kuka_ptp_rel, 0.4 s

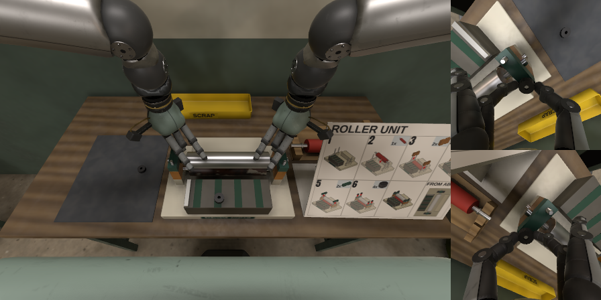R joints 131 33 -125 123 -63 23 40, 445 -163 134, -1 0 -100, -71 70 0, 21, tips 0 -20 144, 23 84 143, 0 19 146, -23 87 141. L joints 125 33 -116 122 -70 21 44, 445 146 134, 0 1 -100, 68 74 1, 25, tips 0 23 145, 23 -99 133, 0 -20 146, -23 -101 131. Torso joints 713. Base. Head 0 55. Camera 127 0 559, 57 0 -82, 0 -100 0

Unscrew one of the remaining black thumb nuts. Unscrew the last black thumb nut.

R: PTP_REL {A1 0.65, A2 -0.45, A3 -0.82, A4 0.04, A5 0.86, A6 0.20, A7 -11.19}
R: GRIP(24.3)
R: SET_thumb({thumb_x 0.0, thumb_y -6.8, thumb_z 1.7})
R: SET_index({index_x 0.0, index_y -1.1, index_z 1.1})
R: SET_middle({middle_x 0.0, middle_y 9.0, middle_z 2.2})
L: PTP_REL {A1 -0.30, A2 0.01, A3 0.31, A4 -0.25, A5 -0.37, A6 0.06, A7 11.31}
L: GRIP(36.9)
L: SET_thumb({thumb_x 0.0, thumb_y 4.8, thumb_z -0.1})
L: SET_index({index_x 0.0, index_y 0.9, index_z 0.6})
L: SET_middle({middle_x 0.0, middle_y -3.6, middle_z 1.0})
